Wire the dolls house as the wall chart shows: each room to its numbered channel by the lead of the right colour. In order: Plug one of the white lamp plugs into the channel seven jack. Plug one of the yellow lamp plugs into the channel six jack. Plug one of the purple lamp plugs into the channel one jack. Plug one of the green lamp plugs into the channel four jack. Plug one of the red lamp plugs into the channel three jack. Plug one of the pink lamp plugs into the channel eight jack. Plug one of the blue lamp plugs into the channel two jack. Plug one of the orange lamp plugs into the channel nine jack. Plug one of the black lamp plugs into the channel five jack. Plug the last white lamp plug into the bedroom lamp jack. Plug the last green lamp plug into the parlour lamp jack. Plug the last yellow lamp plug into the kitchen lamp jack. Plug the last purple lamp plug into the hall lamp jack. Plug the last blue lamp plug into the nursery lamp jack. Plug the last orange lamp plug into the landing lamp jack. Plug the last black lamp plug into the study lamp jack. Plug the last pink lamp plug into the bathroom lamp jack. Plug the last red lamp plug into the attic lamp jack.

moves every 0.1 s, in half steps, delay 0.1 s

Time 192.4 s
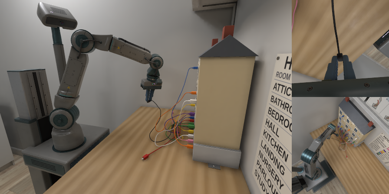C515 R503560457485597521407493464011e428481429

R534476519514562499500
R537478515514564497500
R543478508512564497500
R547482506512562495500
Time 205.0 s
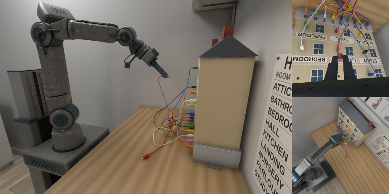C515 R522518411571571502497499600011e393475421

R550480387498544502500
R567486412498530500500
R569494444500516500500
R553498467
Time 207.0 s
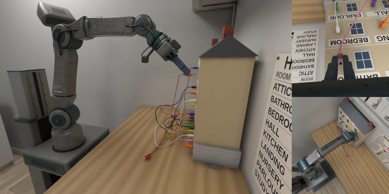C515 R538513384567571479531500595011e415477421

R500500500
hold
hold
hold
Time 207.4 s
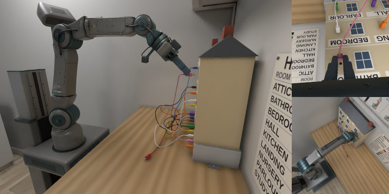C515 R538513384567571479531500595011e415477421

hold
hold
hold
hold
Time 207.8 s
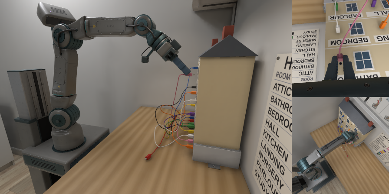C515 R538514384567571479531500595011e415477421

hold
R506494495
R513490493
R517492490
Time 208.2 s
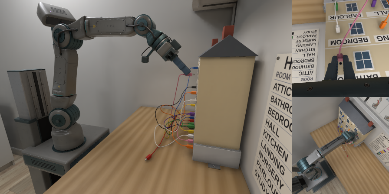C515 R538513384567571479531500595011e415477421

R517498492
R518500494
R518502494
R523500492
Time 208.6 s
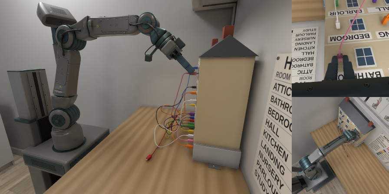C515 R542512382567572479531500595011e419478421

R527500492
R525500492
hold
hold
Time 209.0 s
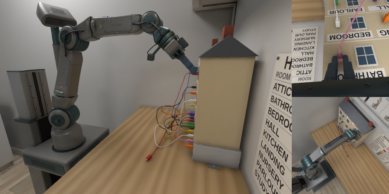C515 R544512382565573479531500595011e422479420

R506500497
R498500500
R496500500
R496500500
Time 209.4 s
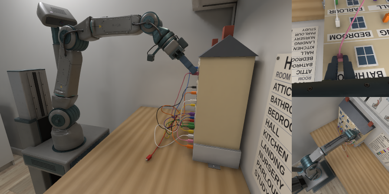C515 R544512382567572479531500595011e421478420

hold
hold
R496500500500502502512
hold
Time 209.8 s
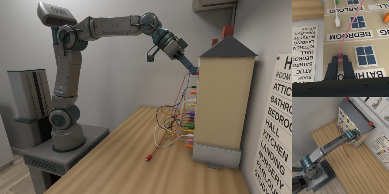C515 R544512382567571479531500595011e420478420

hold
hold
R490492503
R475478508
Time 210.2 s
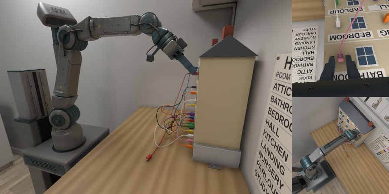C515 R543512382566571478532500595023e420478421

R443472519
R408480530
R390498534500508500500
R396514523500524500500
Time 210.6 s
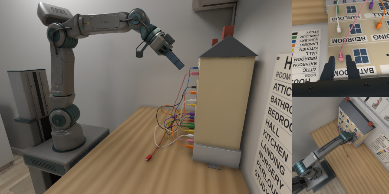C515 R529508386567571478532500595023e409476421

R422530509500542502500
R453538494498556502500
R473540484498564502500
R480542482500566500500
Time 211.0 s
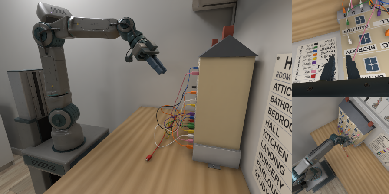C515 R515514388557571458559500581023e394475422

R478540482500566500500
R477540484500566500500
R477540484498566500500
R477540486498564500500
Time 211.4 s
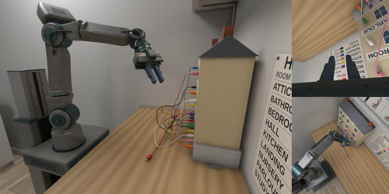C515 R510522384532571437589500545023e402475423

R475540488500564500500
R473540488500564500500
R473540488500566502500
R475538490500566502500
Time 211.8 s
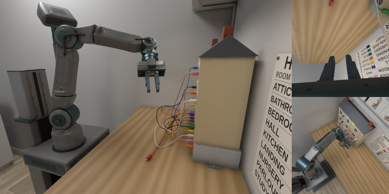C515 R505531382501571429600500502023e415477424

R475542494500564500500e573522508
R476544496498562500500
R484562495500556500500
R499594492500544502500
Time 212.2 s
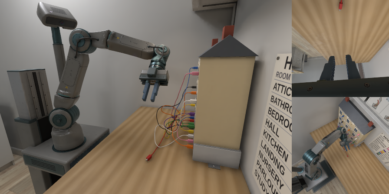C515 R500539381470571436591499458023e430481425

R515620489500526502500
R525630490500512500500
R525626492
R519620492
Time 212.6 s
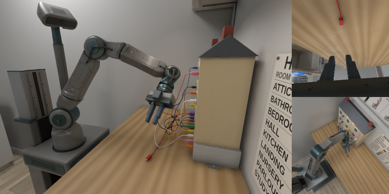C515 R504563378459570442582500443023e445489425

R514602495
R508576497
R504546500
hold
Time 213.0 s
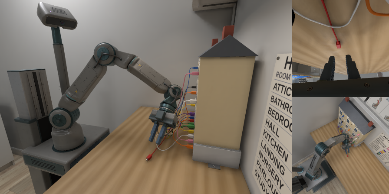C515 R506583377459571442582500443023e455496425

R500504500
hold
hold
R494512495500498500500
R485526487
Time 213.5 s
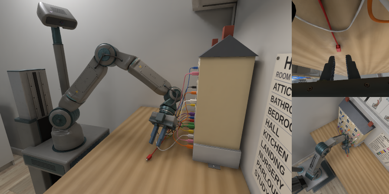C515 R506584378460571442582500443023e456497425

R480536480500496500500
R480538478
R482532479
R486522483
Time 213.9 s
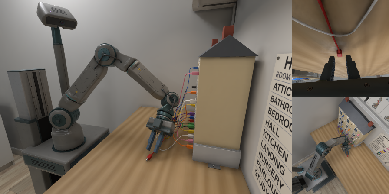C515 R503590374461571441583500445023e456497424

R491512489
hold
R500500500
R500500502500498500477
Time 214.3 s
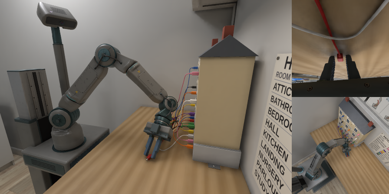C515 R501593372461571441583500445023e457498423

hold
R500500500
hold
hold
hold
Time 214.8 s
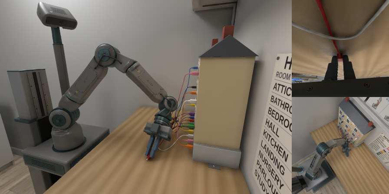C515 R501593372462571441584500446011e456497423

R503476506
R507450511
R505418516
R501400516
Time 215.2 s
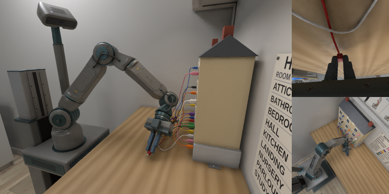C515 R502587373462571441584500446011e455496424

R489382515
R479374512
R471370511
R471370511
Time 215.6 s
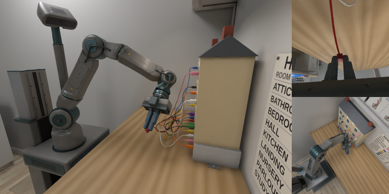C515 R499563376462571441584500446011e443488425

R473374514498490502500
R478384520498476502500
R488418527500458500500
R501454530500444500500
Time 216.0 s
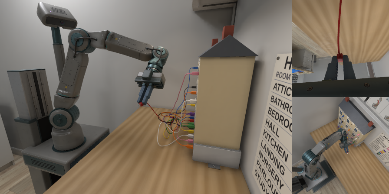C515 R494538380469571437590500455011e429481425

R509476531500438500500
R511482535500436500500
R511484537500436500500
R511484539500436500500
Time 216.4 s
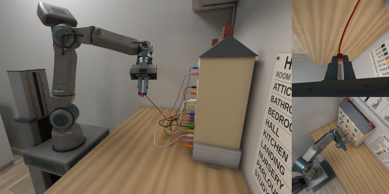C515 R496533387499571429600500498011e412476425

R516482541502436500500
R522480542502436500500
R528478546502436500500
R536478549500436500500
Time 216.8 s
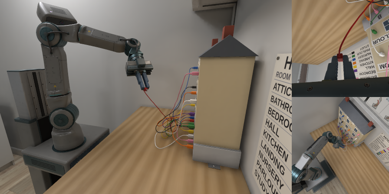C515 R499529395530571436591500542011e397474423

R547474554500436500500
R559470557502436500500
R580466561502438500500
R596462562502442500500
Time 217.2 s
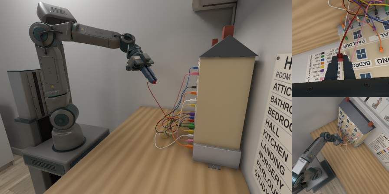C515 R510523406554571456563500578011e391475422

R614462560500452500500
R621464550500464498500
R621474528502476498500
R613482506502486500500
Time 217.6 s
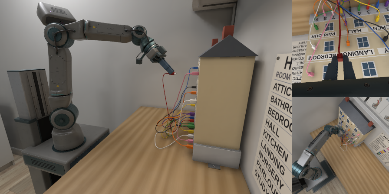C515 R533516418565571474536501593011e404475425

R590490492500492500500
R561498489
R529500491
R510498495
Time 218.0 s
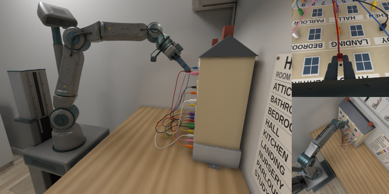C515 R549514417566572478531501595011e421478428

hold
hold
R510496495
R517490492
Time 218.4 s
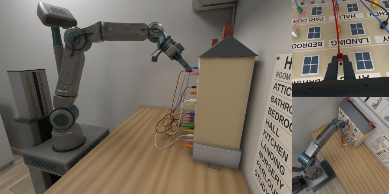C515 R549514416566571478531500595011e423479428

R521492492
R517498492
R515500493
R518500494
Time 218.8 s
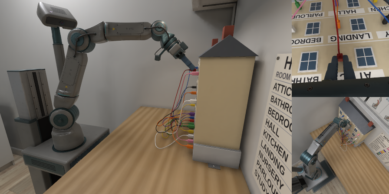C515 R553513415566572478531501595011e427480428

R523500492
R527500490
R525500492
hold
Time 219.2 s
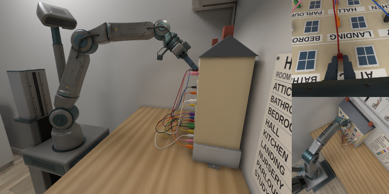C515 R555513414565573478531501595011e430482428

hold
R506500497
R498500500
R496500500
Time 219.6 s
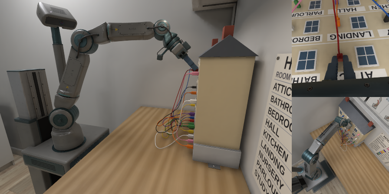C515 R555513414566572478531501595011e430482428

R496500500
hold
hold
R496500500500500500512
hold
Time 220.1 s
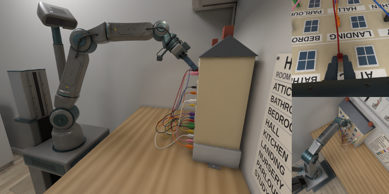C515 R555513414567571478531500595011e429481428

hold
hold
R492492503
R475476508
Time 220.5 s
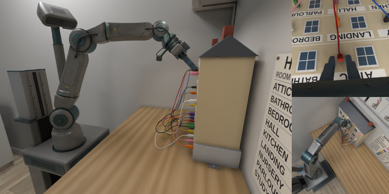C515 R555513414567571478531500595023e428481428

R441472519
R406480530
R383494538500500502507
R373504541503500506500
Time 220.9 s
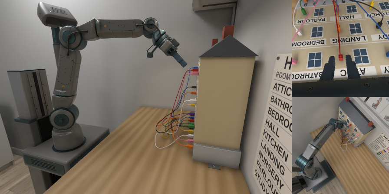C515 R541508419567571478531500595023e418477427

R369512541503500510512
R367514542503500514500
R369514541505500516513
R375516541506500518500
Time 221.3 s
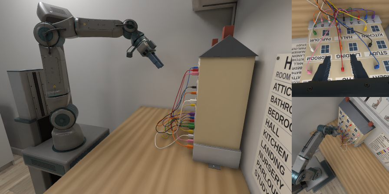C515 R514511428562575480531500595055e395474423

R393514535505500516505
R420510527503502512500
R453508516503502508500
R480504506501500506500
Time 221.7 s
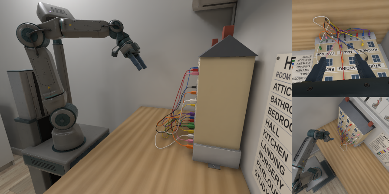C515 R495513434556581482531500595060e380476419

hold
hold
hold
hold
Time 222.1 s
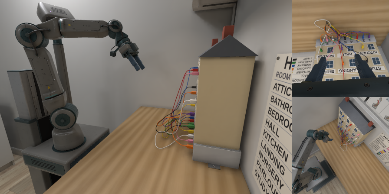C515 R493513434554582482531500595060e378476418

hold
hold
hold
hold
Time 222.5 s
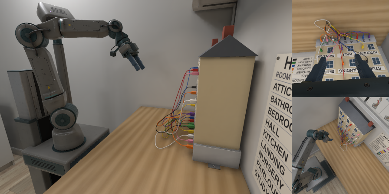C515 R493513434554582482531500595060e379476418

hold
hold
hold
hold
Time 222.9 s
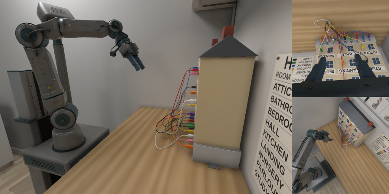C515 R493513434554582482531500595060e379476418

done
